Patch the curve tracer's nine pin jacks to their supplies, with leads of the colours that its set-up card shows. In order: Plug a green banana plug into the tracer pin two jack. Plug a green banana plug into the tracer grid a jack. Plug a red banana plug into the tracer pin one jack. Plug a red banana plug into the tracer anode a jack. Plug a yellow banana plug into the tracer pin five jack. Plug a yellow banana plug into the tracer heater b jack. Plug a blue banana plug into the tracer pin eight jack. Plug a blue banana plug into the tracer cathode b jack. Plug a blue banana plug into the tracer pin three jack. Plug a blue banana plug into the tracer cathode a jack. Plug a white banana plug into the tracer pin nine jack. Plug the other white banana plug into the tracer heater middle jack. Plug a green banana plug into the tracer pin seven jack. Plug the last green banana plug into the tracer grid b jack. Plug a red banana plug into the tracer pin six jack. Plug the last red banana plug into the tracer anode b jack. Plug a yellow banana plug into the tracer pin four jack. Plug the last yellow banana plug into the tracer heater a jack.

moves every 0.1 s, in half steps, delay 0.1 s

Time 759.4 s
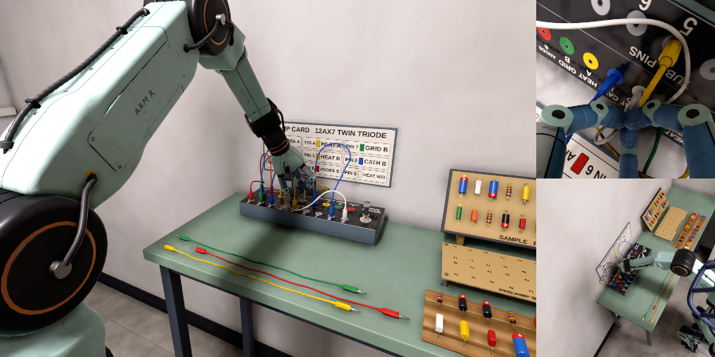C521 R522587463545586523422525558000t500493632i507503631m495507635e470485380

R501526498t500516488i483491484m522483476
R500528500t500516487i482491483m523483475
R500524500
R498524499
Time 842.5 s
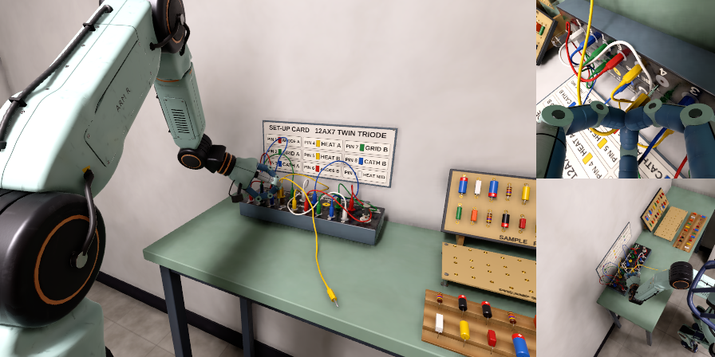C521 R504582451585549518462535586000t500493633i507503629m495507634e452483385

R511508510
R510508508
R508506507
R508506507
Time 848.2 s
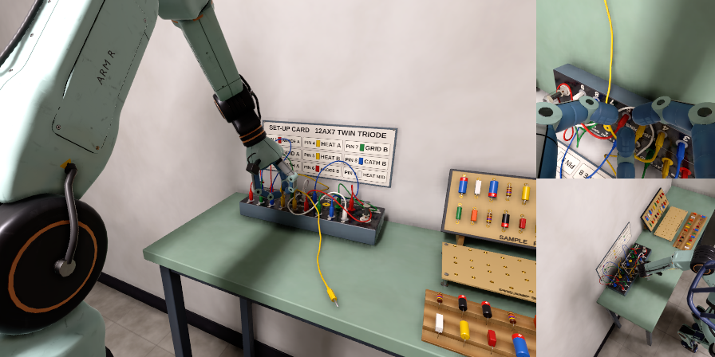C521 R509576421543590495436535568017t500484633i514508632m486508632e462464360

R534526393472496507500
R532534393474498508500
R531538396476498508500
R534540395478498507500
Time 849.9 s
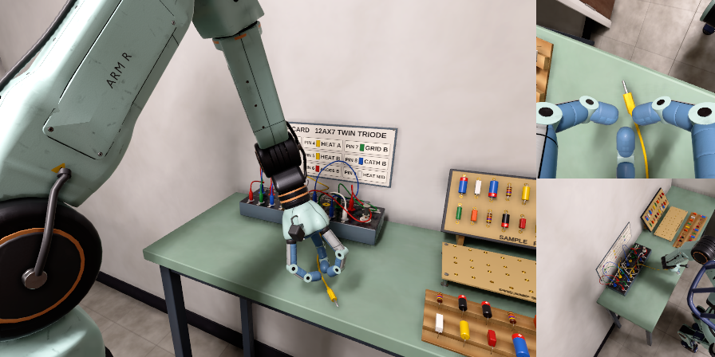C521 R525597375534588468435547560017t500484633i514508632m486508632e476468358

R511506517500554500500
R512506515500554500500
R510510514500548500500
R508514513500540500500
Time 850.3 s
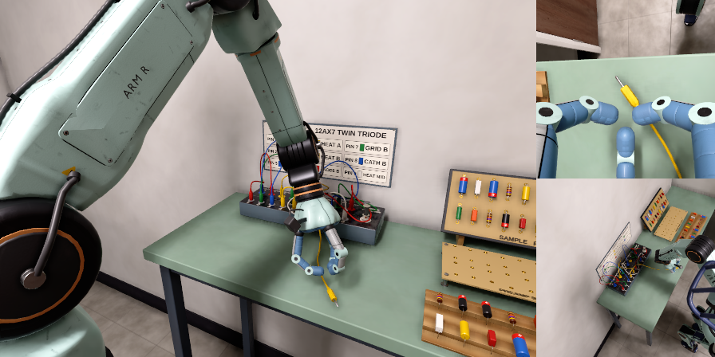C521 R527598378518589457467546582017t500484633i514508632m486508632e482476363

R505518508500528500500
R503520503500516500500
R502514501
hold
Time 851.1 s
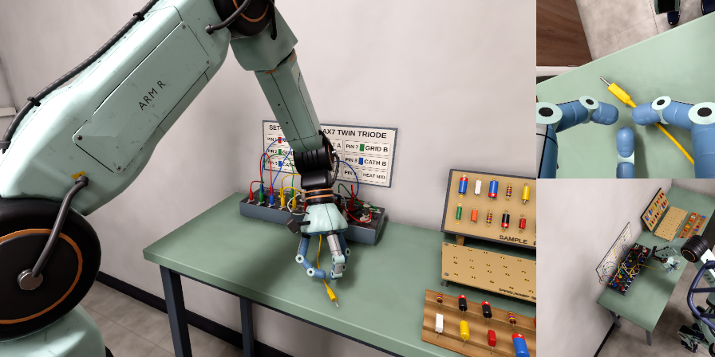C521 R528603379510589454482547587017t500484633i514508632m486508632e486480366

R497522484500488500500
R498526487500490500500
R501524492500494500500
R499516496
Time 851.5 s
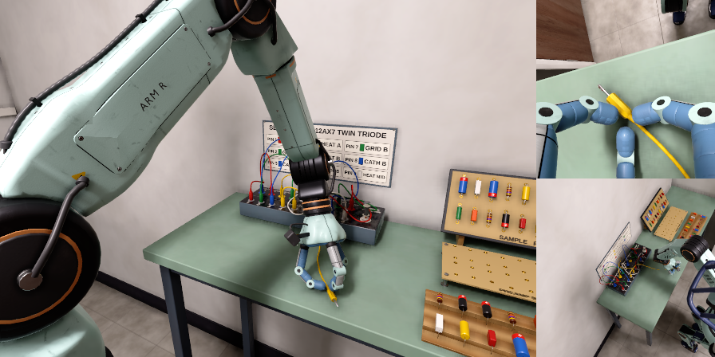C521 R527608376513588455475547585017t500484633i514508632m486508632e486481366

hold
hold
hold
Rm500501501
R500506500t500504501i496498500m504498500
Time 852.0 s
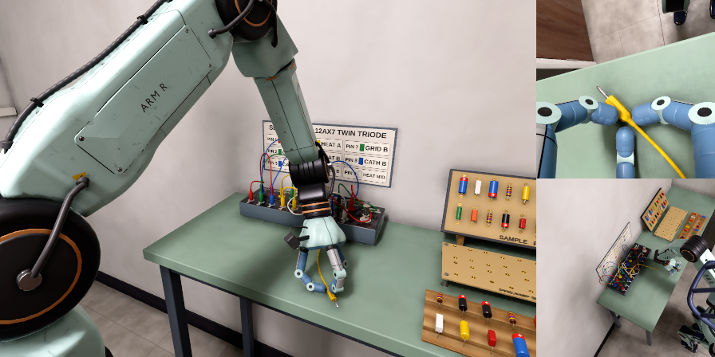C521 R527608376513588455475547585016t500483632i513508632m486508632e487482366

R500508500m504498501
Ri496498500m504498500
Ri496498500m504498500
Ri501500500m504498500
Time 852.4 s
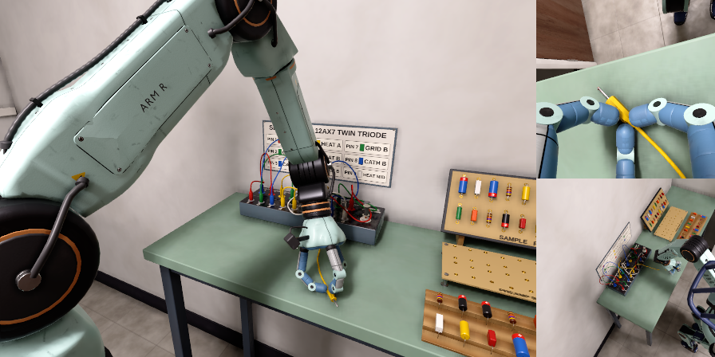C521 R527608376513588455475547585010t500485632i510506633m490506633e487482366

Rt500499501m504498500
Rt500501499i497498498m502499498
Rt500505498i492495495m507496494
Rt500509496i487493491m511494490
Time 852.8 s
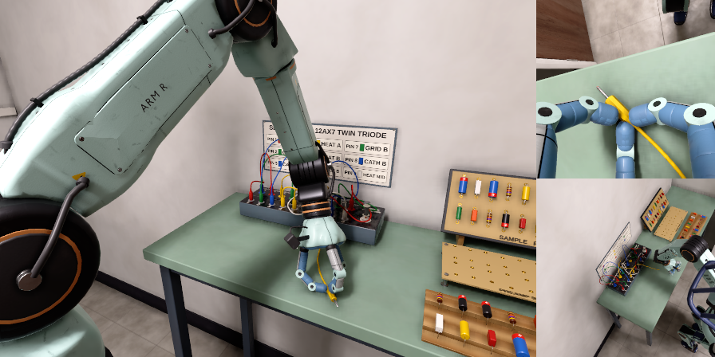C521 R527608376513588455475547585009t500483631i511506632m492504633e487482367

Rt500509496i486492489m513494489
hold
Rt500504500i487495491
R500498500m513495491
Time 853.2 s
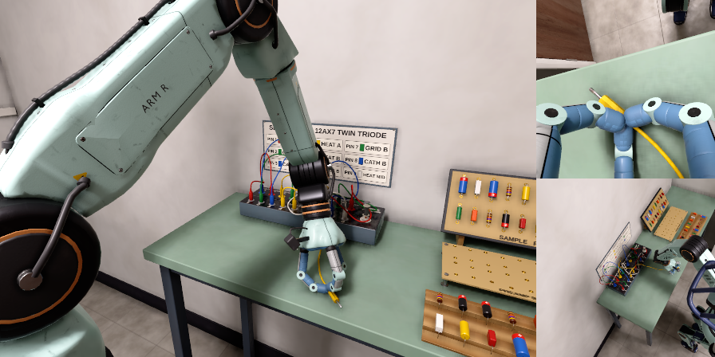C521 R527609376513588455475547585002t500491627i509502631m493502631e487482367

R500492500
R500484500t500503500i488496492m512495492
R500476500t500502500i489497493m510496493
R500470500
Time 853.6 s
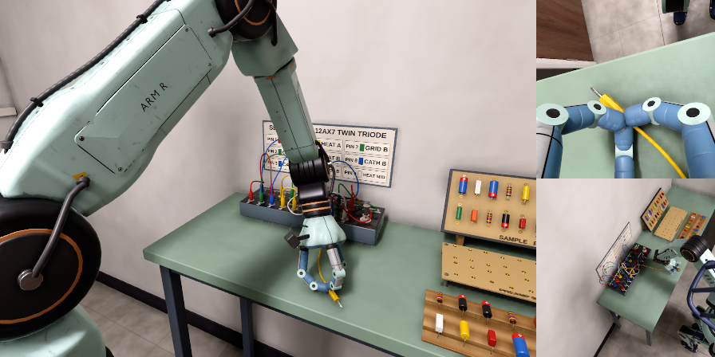C521 R527607376513588455475547585001t500491629i509502632m493502632e486481366

R500466500m511496492
R500472500t500503499
hold
R500498500
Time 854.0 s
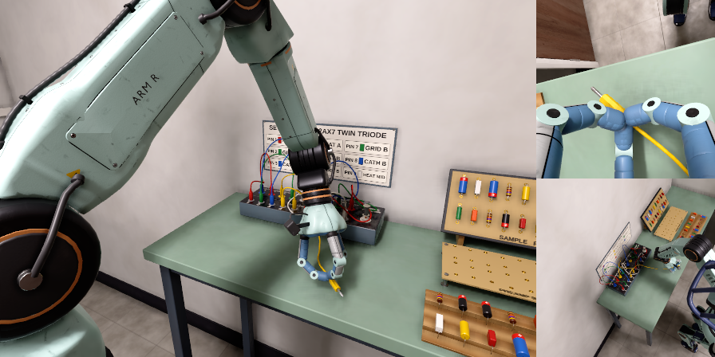C521 R527601376513589455475546585001t500491629i509502633m493502632e484477363

Ri488496492
hold
R498488506502500501500
R496468516506498502500
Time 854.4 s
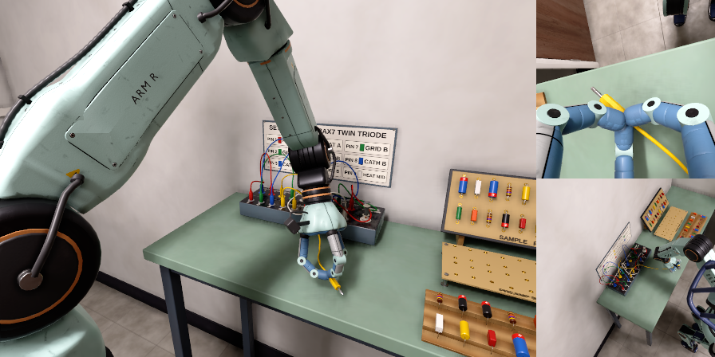C521 R527600376513589455475547585001t500491629i508502633m493502633e483476363

R493446531517498506500
R487428546532498512500
R485424554543496516500t500503499i488496491m512495492
R484434556546496519500t500504499i487495491m513495491
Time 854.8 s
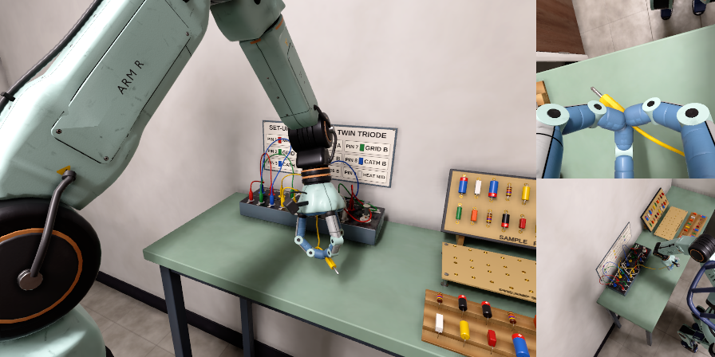C521 R525590383510594467472534590001t500491629i508502633m493502633e479469357

R487446555548496520500t500505497i486495489m514494489
R487454553550494520500t500506497i484494488m515493488
R489460547550494520500t500506496i484494487
R492466546550496520500
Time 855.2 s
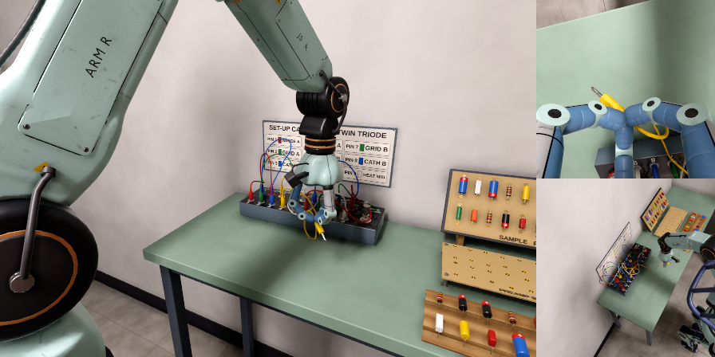C521 R522577396496600502466497594000t500492630i508502633m493502633e474461347

R495470543550496520500m516493487
R497472544551496518500
R503476544551496518500
R509480546550496520500
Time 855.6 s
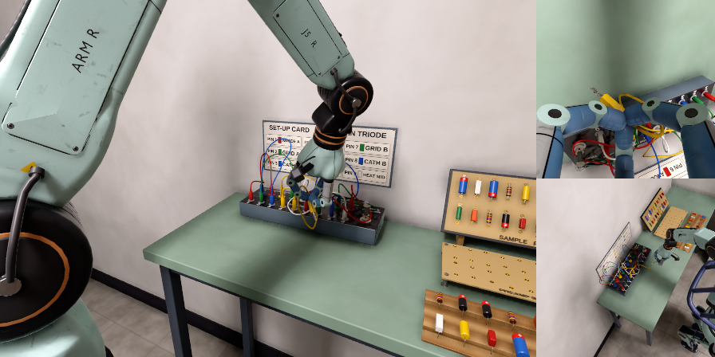C521 R520569407481591537466459584000t500492630i508502633m493502633e475460343

R518484551550494520500
R525490556550494520500
R534494564549496518500
R545500576545498516500
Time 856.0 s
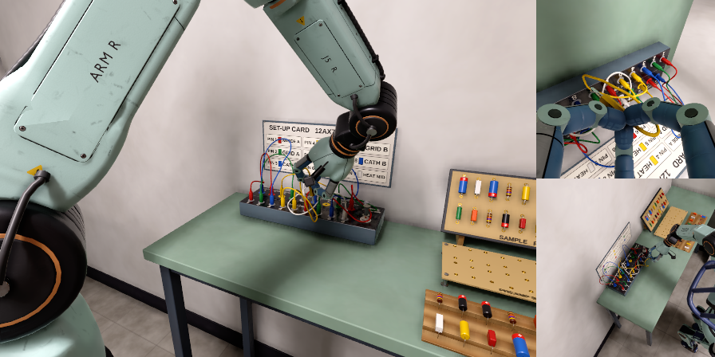C521 R522565418467569565471427562000t500492630i508502633m493502633e485466345

R547504587532498512500
R548508598
R543514594
R535526581
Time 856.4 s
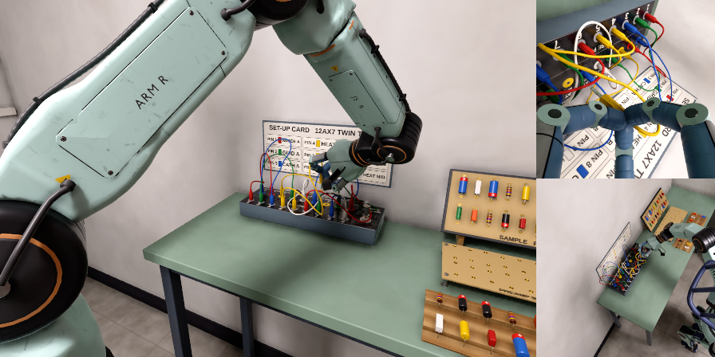C521 R533564440461549578476413543000t500492630i508502633m493502633e499484355

R525536556
R511542527
R503534510t500505497i486495489m514494489
Rt500503498i487496491m512495491
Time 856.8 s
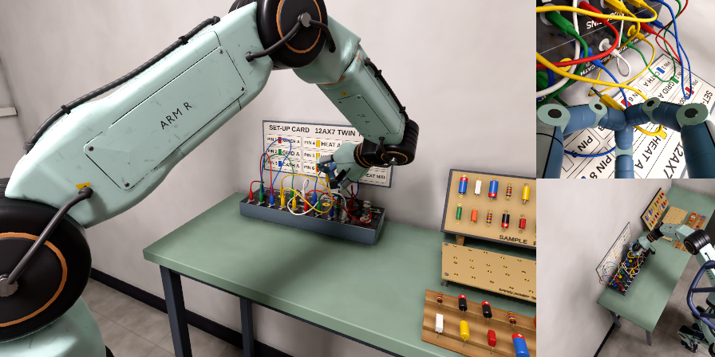C521 R537570450461549578477413543000t500492630i508502633m493502633e502491360

hold
hold
R500504500
R501516503499500502500t500504498
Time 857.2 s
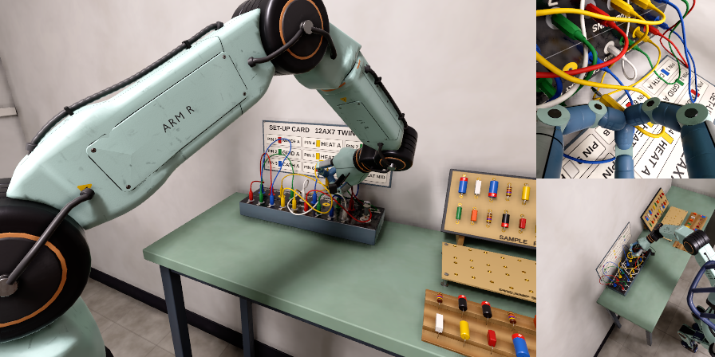C521 R537572450461549578477413543000t500492630i508502634m493502633e503492360

R501526504497502501500
R500532506495502502500
R502532507493502502500
R502530505
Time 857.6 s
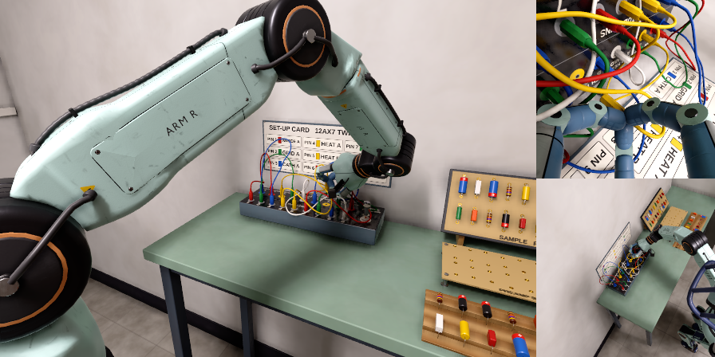C521 R537577451461550577478413545000t500492630i508502634m493502633e504495361

R501526504497502501500
R501520509
R502514511
R502510511
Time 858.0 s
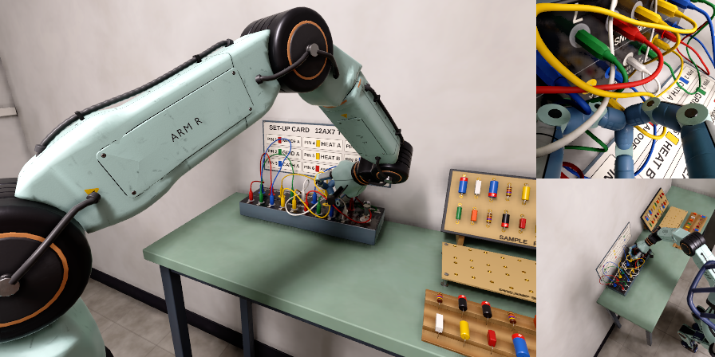C521 R538583453461552576479415548000t500492630i508502634m493502633e505500364

R502508511
R500508511
R501508509
R501506504
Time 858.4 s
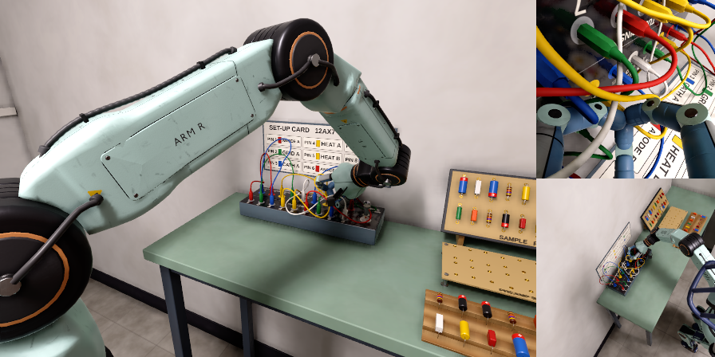C521 R538585455461552576479415548000t500492630i508502634m493502633e506501365

R500504500
R499504497
R499506497
hold
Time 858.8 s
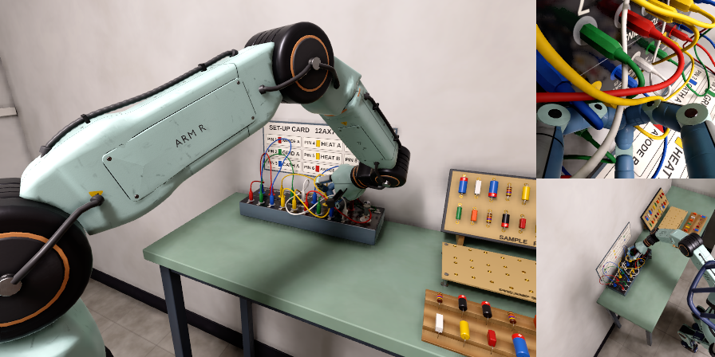C521 R538586455462552576479415548000t500492630i508502634m493502633e506502365

R500504500t500505497i486495489m514494490
Ri485494488m515493488
Rt500506496i483493487m516492487
R500502500
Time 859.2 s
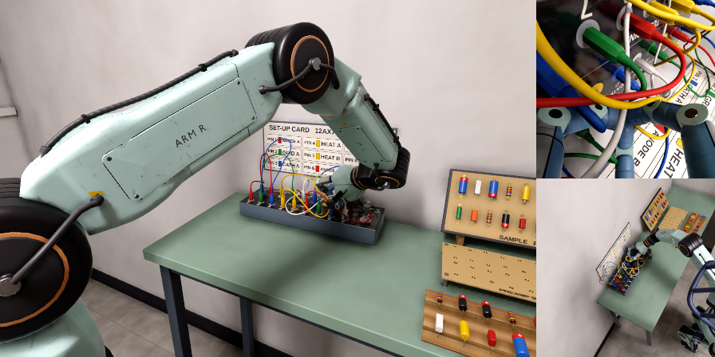C521 R538586455462552576479415548000t500492630i508502634m493503633e506502365

hold
Rt500507496
R499502502486498493500t500511492i478490480m522489480
R497502501464498481500t500512491i477489478m523488478
R497500501452498474500t500513490i476489477m523488477
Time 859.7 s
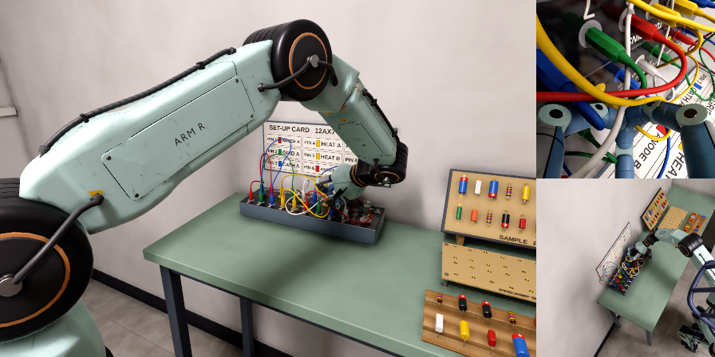C521 R538586455463559572475419554000t500492630i508502634m493503634e505501365

R499498502448498473500
R501498503446498472500t500511492i478490480m522489480
R499498502446498472500t500509493i480492483m519490483
R500502500459500479500m520490483
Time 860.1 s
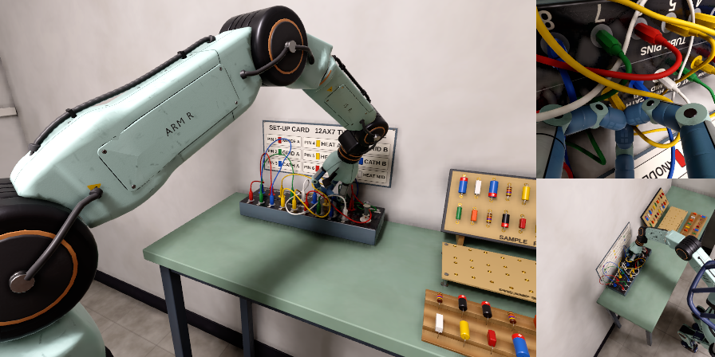C521 R538587455480590538459457581000t500492631i509501634m493503634e496497372

R502510501
R501518498t500510492i478491482m521490482
R498522499t500512491i477490479m522489479
R497526501t500513490i475489477m524488477
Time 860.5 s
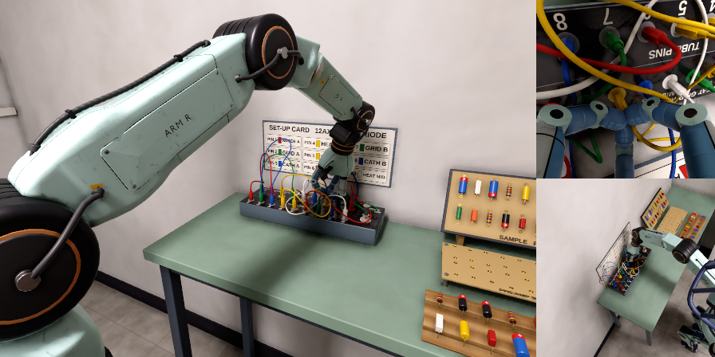C521 R538588455485594532458465584000t500493631i509502634m493503634e494498374

R497528501
R498524499
hold
hold
R498514499t500512490i476489478m523488478
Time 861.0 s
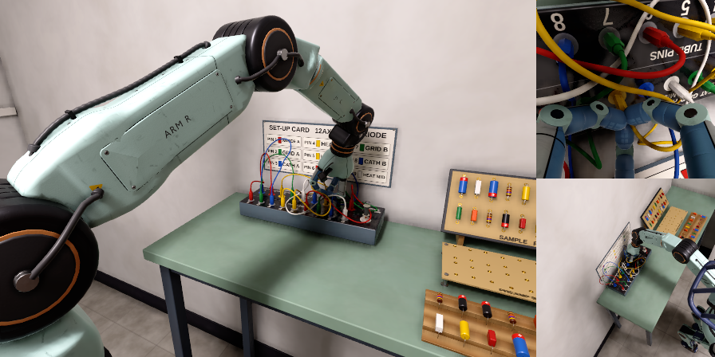C521 R538589455485594532458465584000t500493631i509502634m493503634e495499374

R498502499t500502497i486495489m513494489
R499496497t500486504i508508502m491507502
R501490496t500474507i523516505m476516505
R503470492t500475507i526519506m473518506
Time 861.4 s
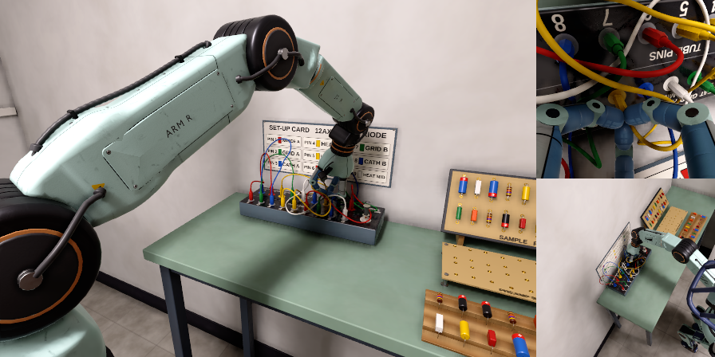C521 R538588455484594531458465584010t500485633i511504634m490505634e494498374

R503450486t500482503i519512503m481511503
R501426475t500490501i508505501m492504501
R493410461498504499500t500496500i503502500m498501500
R477410447496508499500t500501500
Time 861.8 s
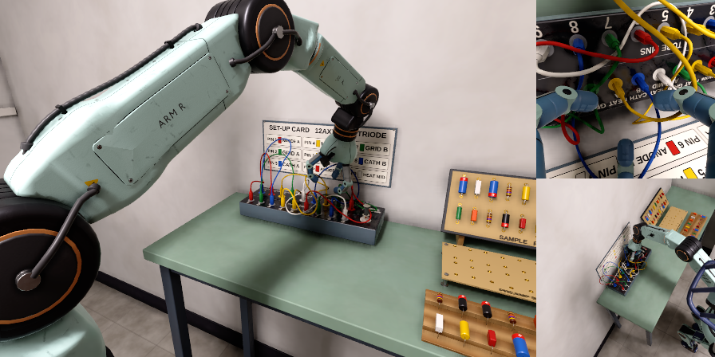C521 R538575450485594531459465584060t500462638i533519639m467519639e493492371

R459422438496512499500i499500500
R443442428496516501500
R433462420496518501500t500499501
R430478417496520501500
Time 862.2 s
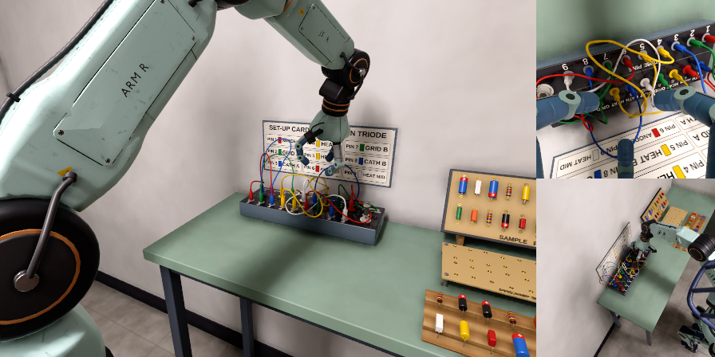C521 R529560436489595531467468589059t500463638i533519639m467519639e482472359

R429488413494522500500
R428494412494522500500
R429498415494520500500
R429498415494520500500
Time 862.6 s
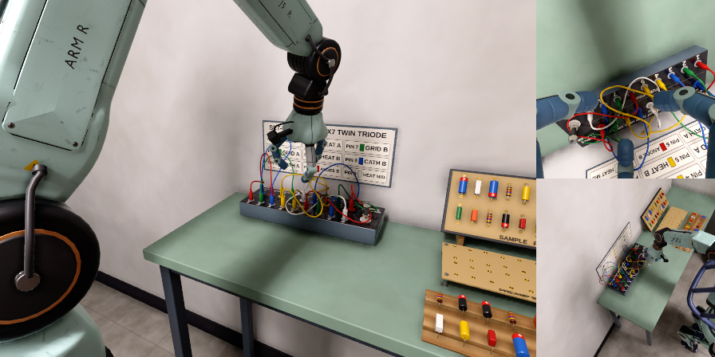C521 R514558417495595529482470594060t500462639i532519639m467519639e467458344

R431496415496518501500
R439496423496514501500
R445498433496512501500
R458500451
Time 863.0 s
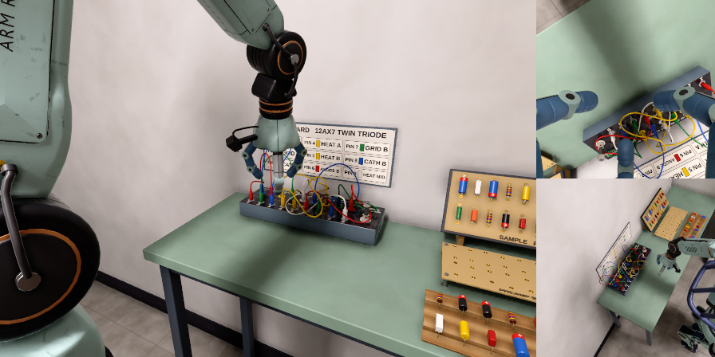C521 R498557397499596527496473596060t500462639i532519639m467519639e450449326

R474500467497504501500
R487500483
hold
hold
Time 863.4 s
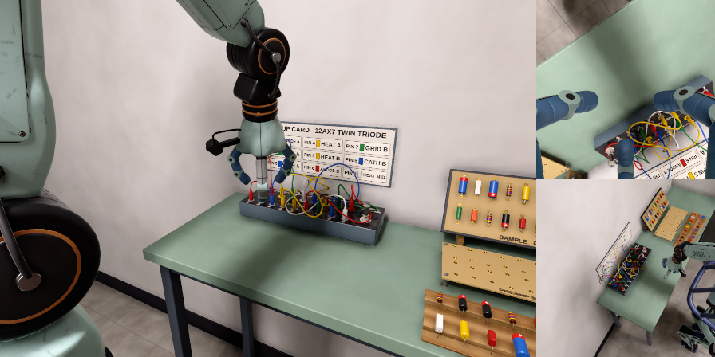C521 R495557393499596526498474596060t500462639i532519639m467519639e447448322

hold
hold
hold
hold
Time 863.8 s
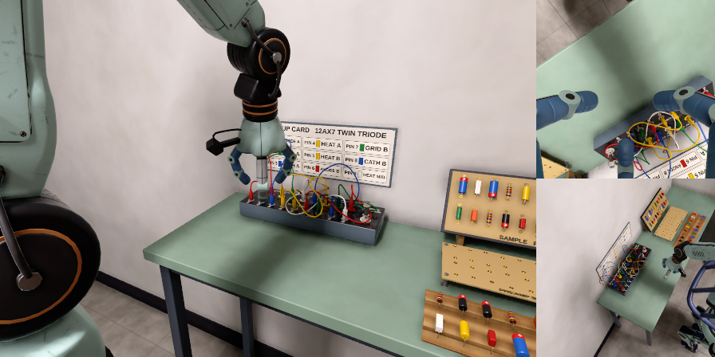C521 R495557393499597526497474596060t500462639i532519639m467519639e447448322

hold
hold
hold
hold
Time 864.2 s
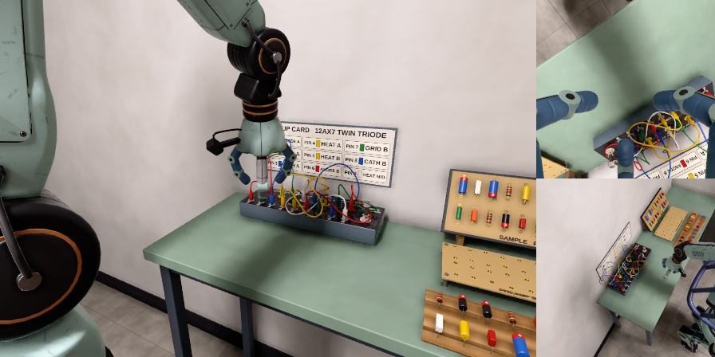C521 R495557393499597526497474596060t500462639i532519639m467519639e447448322

done
